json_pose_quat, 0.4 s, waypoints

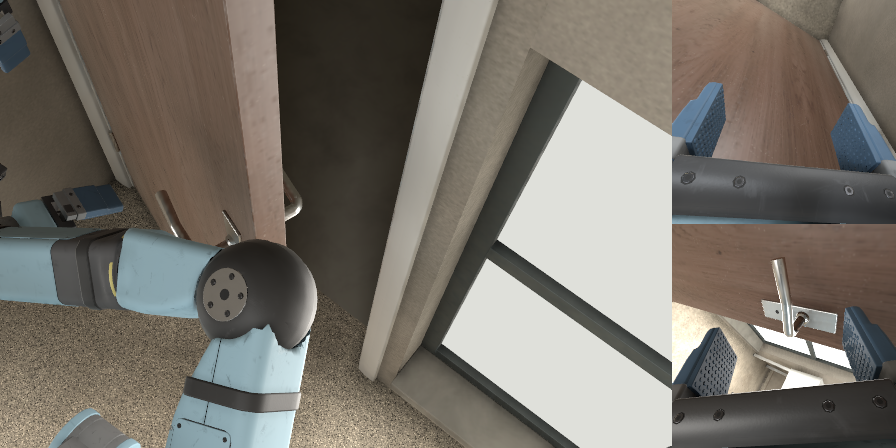R 410 180 1073, 82 -28 -50, 49 -11 86, 94. L 481 405 1198, 0 0 -100, 0 100 0, 94. Camera 245 -287 1991, 35 24 -91, 62 -78 4
{"right": {"position": [0.410, 0.180, 1.073], "rotation": [0.415, 0.690, 0.524, 0.278], "gripper": 0.094}, "left": {"position": [0.481, 0.405, 1.198], "rotation": [0.000, 0.000, -1.000, 0.000], "gripper": 0.094}}

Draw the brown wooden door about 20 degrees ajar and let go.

{"done": true}
